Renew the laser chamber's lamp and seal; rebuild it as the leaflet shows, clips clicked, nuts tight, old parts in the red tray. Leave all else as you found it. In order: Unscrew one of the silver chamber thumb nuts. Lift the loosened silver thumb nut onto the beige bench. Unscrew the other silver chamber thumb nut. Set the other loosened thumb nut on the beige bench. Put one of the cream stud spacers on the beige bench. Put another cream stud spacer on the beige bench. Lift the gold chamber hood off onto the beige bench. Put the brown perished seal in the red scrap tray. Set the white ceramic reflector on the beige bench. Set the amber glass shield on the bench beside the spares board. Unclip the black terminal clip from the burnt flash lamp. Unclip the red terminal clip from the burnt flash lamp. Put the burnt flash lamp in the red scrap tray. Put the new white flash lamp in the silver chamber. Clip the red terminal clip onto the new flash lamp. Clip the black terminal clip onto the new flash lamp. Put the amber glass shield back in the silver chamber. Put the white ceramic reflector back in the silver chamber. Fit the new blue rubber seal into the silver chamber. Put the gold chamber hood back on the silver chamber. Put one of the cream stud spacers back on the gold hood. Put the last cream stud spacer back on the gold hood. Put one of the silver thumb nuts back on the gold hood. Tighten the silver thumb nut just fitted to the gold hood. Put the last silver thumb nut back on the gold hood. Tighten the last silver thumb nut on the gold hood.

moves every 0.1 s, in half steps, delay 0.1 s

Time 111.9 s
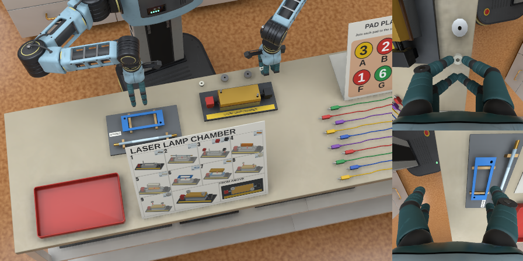C567 R441922471500600500516500401112t519434631i519566631m481566631r481434631e367886476 L553947500500600500482500598012t518514631i519486631m481494628r481506628e585892569

L498532502
L500518502
hold
L500504502
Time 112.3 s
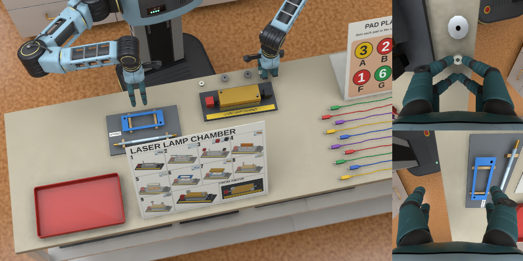C567 R441922471500600500516500401112t519434631i519566631m481566631r481434631e367885476 L553952500500600500483500598012t518514631i519486631m481494628r481506628e585893569

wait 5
L498500500
hold
hold
hold
Lt500494498i500508497m500504498r500496498
L498498502t500499500i500499500m500499500r500499500
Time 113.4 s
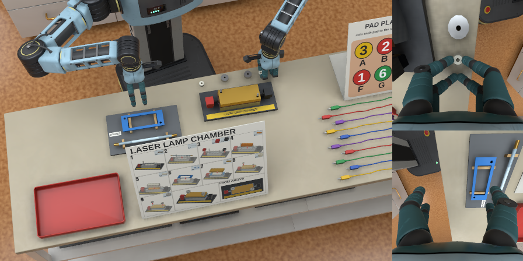C567 R441922471500600500516500401112t519434631i519566631m481566631r481434631e367885476 L553952500500600500483500598012t518515631i519486631m481494628r481506628e585893569

Lt500502500i500498500m500498500r500502500
Lt500504500i500496500m500496500r500504500
Lt500508500i500494500m500490501r500510501
Li500494500m500489502r500512502
Lt500503500i500496500m500490502r500510502
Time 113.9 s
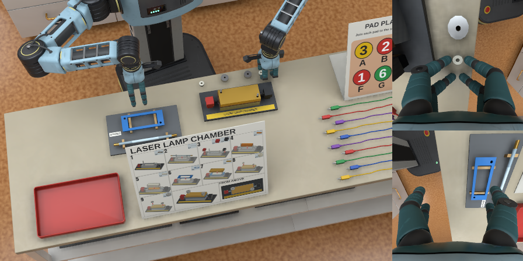C567 R441922471500600500516500401112t519434631i519566631m481566631r481434631e367885476 L553952500500600500483500598024t518521631i519481631m481487629r481513629e585893569

Lr500507501
L498496500m500496501r500504501
L498492500
L498482500
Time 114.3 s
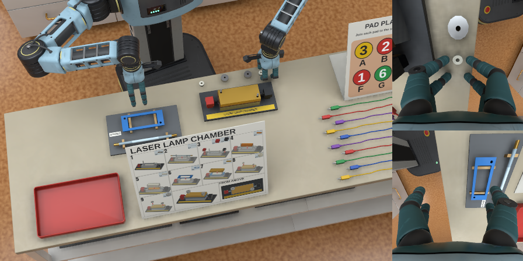C567 R441922471500600500516500401112t519434631i519566631m481566631r481434631e367885476 L553951500500600500483500598028t518522631i519478631m481479631r481521631e585893569

L500466502m500499500
L498440502
L498410500
L488396490
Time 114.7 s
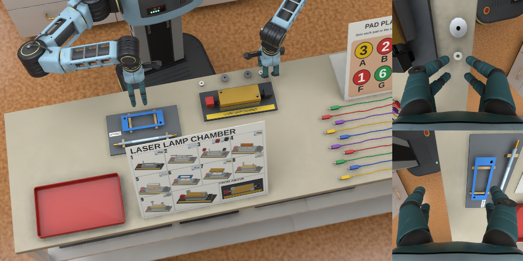C567 R441922471500600500516500401112t519434631i519566631m481566631r481434631e367885476 L553943500500600500483500598028t518522631i519478631m481478631r481521631e585891569

L473400472
L451422447e483464420
L431448424
L416472408
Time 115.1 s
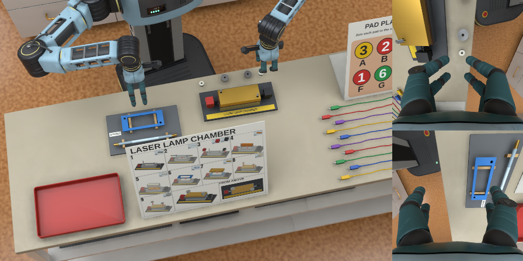C567 R441922471500600500516500401112t519434631i519566631m481566631r481434631e367886476 L548930494500600500482500598028t518522631i519478631m481478631r481521631e584888563

L409488401
L412496407498500500500
L424500419
L441500439
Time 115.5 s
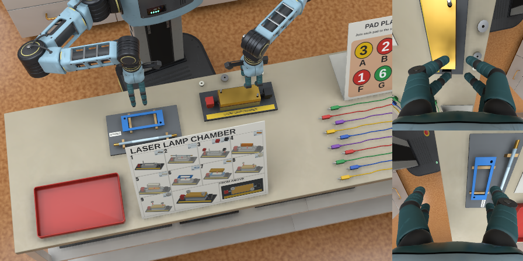C567 R441922471500600500516500401112t519434631i519566631m481566631r481434631e367886476 L534928478501600501482499598028t518522631i519478631m481478631r481521631e577884543

L459500458
L474500476
L486500486
L493500493
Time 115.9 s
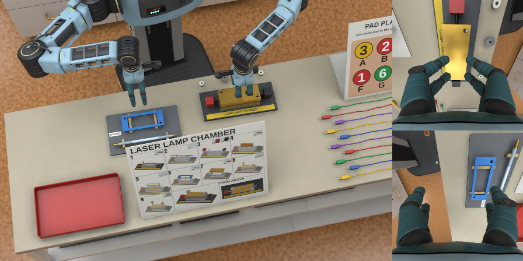C567 R441922471500600500516500401112t519434631i519566631m481566631r481434631e367886476 L527928471500600500482500598028t518522631i519478631m481478631r481521631e571883534

hold
hold
hold
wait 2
L500516502t500512500i500488500m500488500r500513500
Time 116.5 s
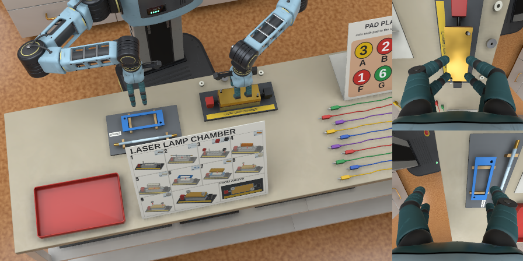C567 R441922471500600500516500401112t519434631i519566631m481566631r481434631e367886476 L527928470500600500483500598028t518522631i519478631m481478631r481521631e570883533

L500532502500502500500t500520500i500480500m500480500r500521500
L502550502m500482500r500518500
L501554504
L501548504
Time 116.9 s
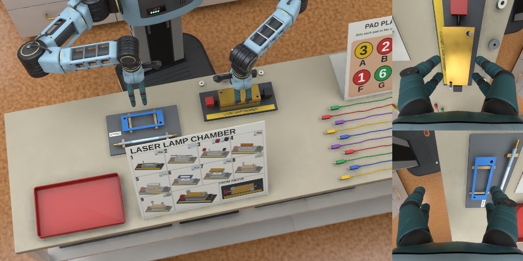C567 R441922471500600500516500401112t519434631i519566631m481566631r481434631e367886476 L527933470500600500483500599063t518540631i519461631m481461631r481539631e570885533

L501536504
L500522502
L500512502
L500506502
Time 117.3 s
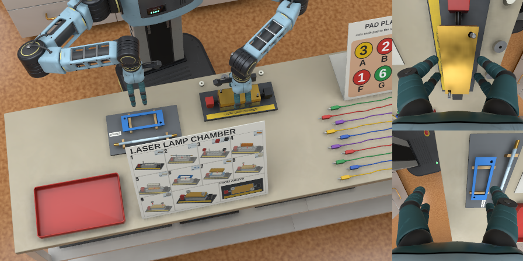C567 R441922471500600500516500401112t519434631i519566631m481566631r481434631e367886476 L527939470500600500483500599067t518542631i519458631m481459631r481541631e571888533

hold
hold
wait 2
Lt500489500i500511500m500511500r500489500
Lt500496500i500507500m500507500r500494500
